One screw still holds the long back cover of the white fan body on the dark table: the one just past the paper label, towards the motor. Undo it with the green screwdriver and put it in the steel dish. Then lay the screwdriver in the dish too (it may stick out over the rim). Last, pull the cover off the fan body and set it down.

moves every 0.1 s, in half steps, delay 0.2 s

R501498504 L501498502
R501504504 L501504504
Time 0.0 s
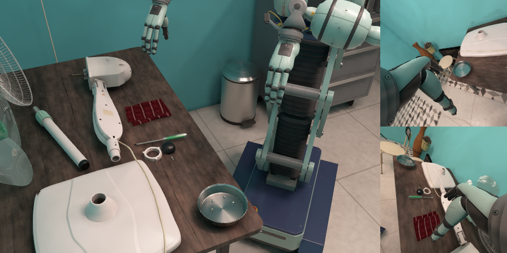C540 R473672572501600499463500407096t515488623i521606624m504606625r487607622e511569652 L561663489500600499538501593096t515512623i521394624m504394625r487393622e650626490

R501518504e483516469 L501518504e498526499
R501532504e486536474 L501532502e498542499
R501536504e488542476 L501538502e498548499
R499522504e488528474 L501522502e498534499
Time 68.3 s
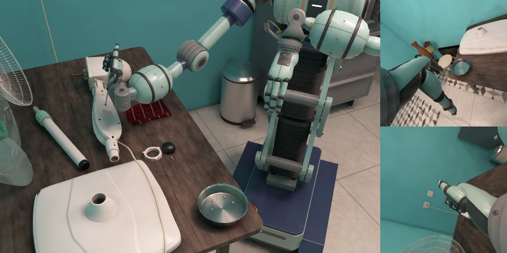C540 R418679562417473550547517587000t566595579i522551573m505551572r488548569e503682572 L562670490500600499538501593096t515512623i521394624m504394625r487393622e650633490

Ri500499495
R508504508500498500500i500499495m500500494r500500495
R505504503504490501500i500500495r500500495
R501504496508478502500i500500495m500500494
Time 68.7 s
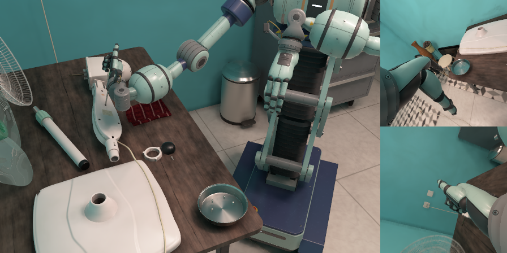C540 R418679561417474549546517587000t566595579i522550571m505550570r488547567e503681572 L562670490500600499538501593096t515512623i521394624m504394625r487393622e650633490

R501504488512464503500i500500495m500500494r500500495
R501504482514454504500
R502502478517450507500i501500495m500500494r500500495
R502502478517450507500i501500494
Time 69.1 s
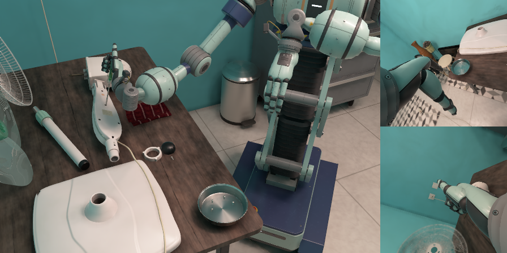C540 R417679558409470530528512595000t567595579i522548570m505548569r488546566e506691579 L561671489500600499538501593096t515512623i521394624m504394625r487393622e650633490

R506504479517448505500m500501494r500500495
R508506477517446505500m500501494e502526573
R510506478515448504500i500500494e495516575
R511506482515448504500m500501494r500501495
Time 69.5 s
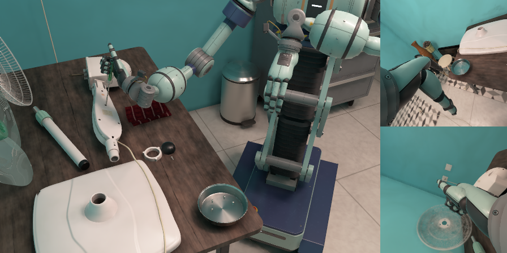C540 R417678551407466491490500600000t567594579i523547569m505547568r488545565e510703595 L561670489500600499538501593096t515512623i521394624m504394625r487393622e650633490

R515508481517446505500
R517508484517448505500m500501493r500501495
R518510486515448504500i500500494
R518510488515446504500e474468574
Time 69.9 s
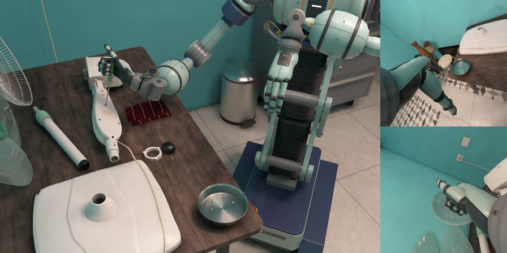C540 R420678545419466453454487588000t568594579i523547568m505547567r488544565e509706616 L561670489500600499538501593096t515512623i521394624m504394625r487393622e650633490

R519510491517446505500m500501493r500501495e469458570
R520512493517448505500e467450564
R522512495517448505500
R523514498518448503500r499501495
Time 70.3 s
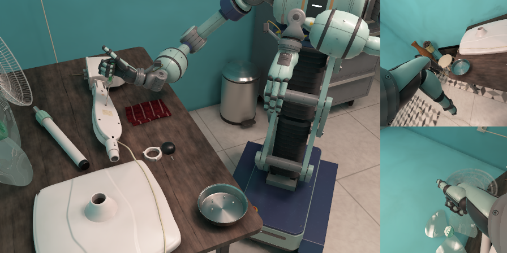C540 R425679540445471422425476562000t568594579i522546567m505546566r488544564e504699635 L561670490500600499538501593096t515512623i521394624m504394625r487393622e650633490

R524514502518448503500
R523514506518448503500
R523514508517448505500i500500494r500501495e454414517
R522514512519448505500
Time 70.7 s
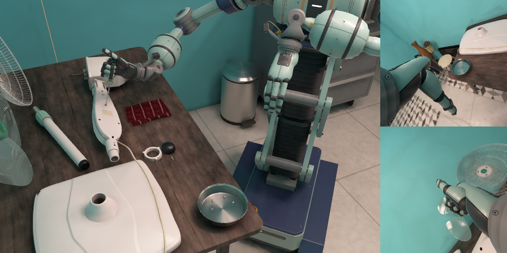C540 R431681538479480404409468526000t569594579i522546567m505545566r488543563e497685649 L561671489500600499538501593096t515512623i521394624m504394625r487393622e650633490

R522512518520450503500r500501495
R524510521520450503500m500501493
R523508525519448505500r500501494
R521508524521448506500e471442459
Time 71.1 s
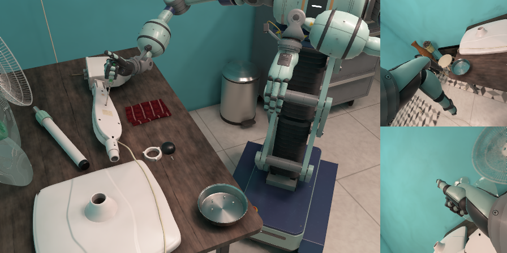C540 R438683538518490402408464487000t569594579i522545567m505545566r488543563e488664653 L561671489500600499538501593096t515512623i521394624m504394625r487393622e650633490

R520510526523448506500e484480467
R517508529521450506500e495518478
R515508531521450508500i501501494m500502493e502542478
R515510531523450508500e499552465
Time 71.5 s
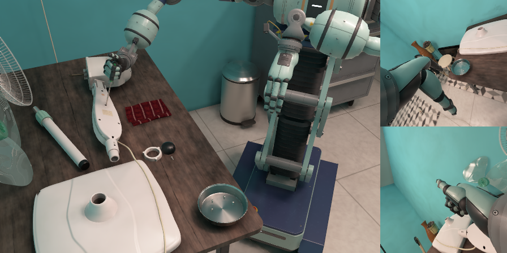C540 R444685541555502416422465448000t569593579i522545566m505545565r488542562e482650646 L562671489500600499538501593096t515512623i521394624m504394625r487393622e650633490

R511510530522450510500
R511508528520452509500i500501494
R510506523519460507500
R509504519517470505500m500502493
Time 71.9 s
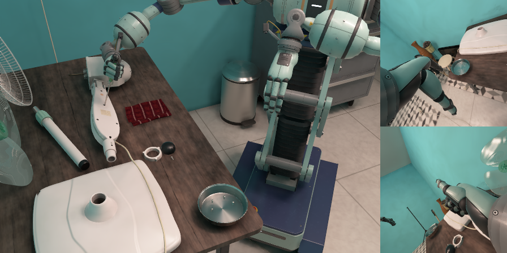C540 R448687547581514443449469419000t570593579i523545566m505544565r488542562e481658640 L561670489500600499538501593096t515512623i521394624m504394625r487393622e650633490

R507502514512484503500
hold
hold
hold
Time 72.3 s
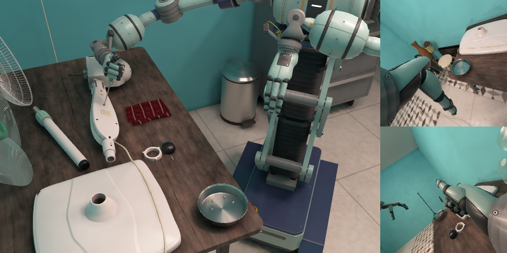C540 R449688550590519461466475409000t570593579i522544565m505544565r488542562e481663630 L561671489500600499538501593096t515512623i521394624m504394625r487393622e650633490

R504496507t496502501
R504490509i500501496m500502496r500502497
R506484510i500503501m500503503r500503502
R508480508503502503500i500505504m500503505r500504506
R508480508t494503500i500505504m500505507
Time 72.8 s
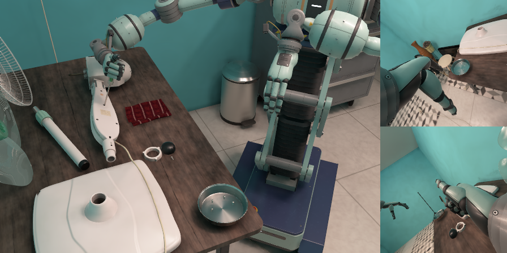C540 R449688550590519462467476409000t571592580i522544565m505544565r488542562e480662631 L561671489500600499538501593096t515512623i521394624m504394625r487393622e650633490

R507482506499504502500t493504500i500504503m500505506r500504504
R501484498494522500500t493504499m500504505r500503502
R494488490488542497500t494503500i501502500m500503503
R494490492485548496500t495503500m500500499e502456538
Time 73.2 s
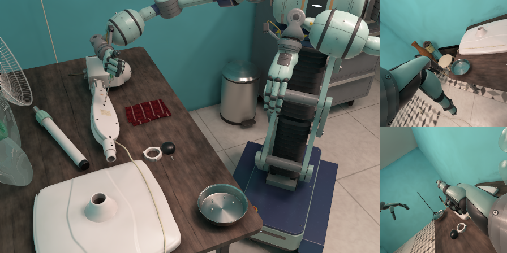C540 R449684551590521461466476409000t567594580i522549571m505549572r488546569e480658634 L561670490500600499538501593096t515512623i521394624m504394625r487393622e650633490

R496492493485548496500i501501498m500499498
R494492490485548496500m500498498r500500499
R493492488485546496500i500500498
R490490489485546496500t498501499
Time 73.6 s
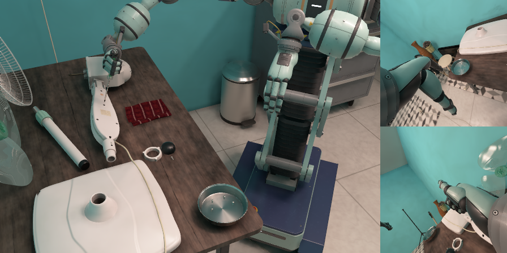C540 R446682546572513432438469428000t563596580i523550572m505550574r488547570e480645643 L561670490500600499538501593096t515512623i521394624m504394625r487393622e650633490

R489488493485548496500i500499498r500499498
R487490493485550496500
R484490492483556495500t499500500i500500497
R479490492479562494500
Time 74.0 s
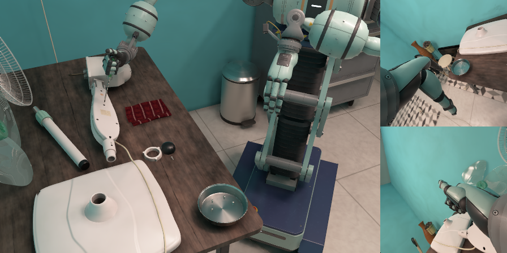C540 R442680542544502410416465458000t563597579i523550572m505549573r488547570e480637644 L561671489500600499538501593096t515512623i521394624m504394625r487393622e650633490

R476492496478568496500
R471492499476574496500
R470492503477576494500i499500498e522648487
R473492509479572492500
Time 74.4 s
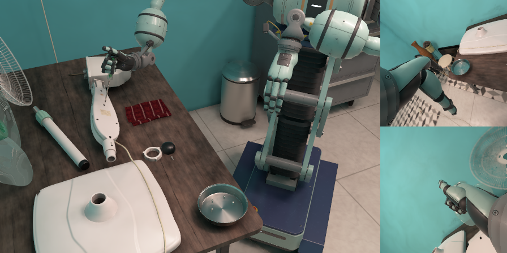C540 R435678539500487401406465505000t562597579i523549571m505549573r488546569e480643644 L561671489500600499538501593096t515512623i521394624m504394625r487393622e650633490

R474494512481562495500r500500499
R480494511484550498500
R487496509488538499500t500500501
R496496509494520498500
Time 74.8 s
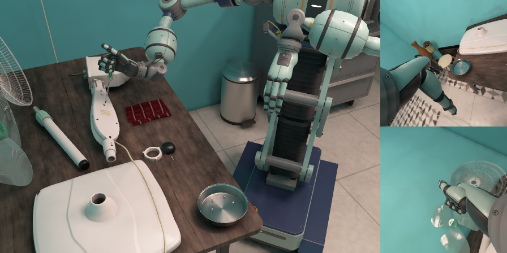C540 R427676541450473418421475556000t562597579i522549571m505549573r488546569e485668641 L561671490500600499538501593096t515512623i521394624m504394625r487393622e650633490

R500496506498506499500t501500500
Rt502500500
Ri501501498
hold
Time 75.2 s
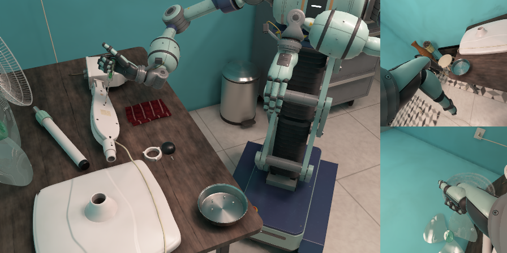C540 R425676542436470429432479570000t563596580i522549571m505549573r488546569e487677636 L561671489500600499538501593096t515512623i521394624m504394625r487393622e650633490

Rt499500500
R500498506t498501500
hold
R502498507t497501500
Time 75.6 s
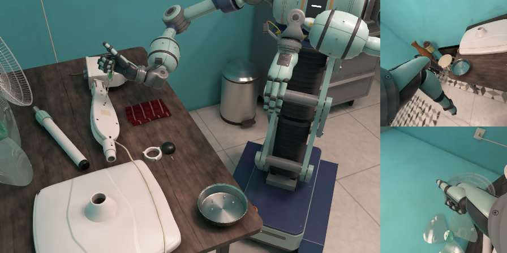C540 R425676542436470429432479570000t568594580i523549571m505549573r488546569e487677636 L561671489500600499538501593096t515512623i521394624m504394625r487393622e650633490

hold
Rt497502500i500501497
Rt497502500i500501498m500500499
R496496507498506499500t499501500i500501500m500500501r500501500
R491492510496518499500i500500499m500500499r500500499
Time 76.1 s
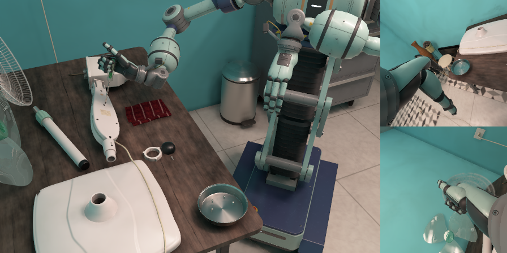C540 R425676542436470429432479570000t565595580i523549571m505549573r488546569e487676636 L561671489500600499538501593096t515512623i521394624m504394625r487393622e650633490

R485490517490534497500i500500498m500500498
R482490520484550498500m500500497r500500498
R481492526481562495500i500500497m500500497r500500498e529558383
R482494528479568492500i500500497m500500496r500500497e526542368
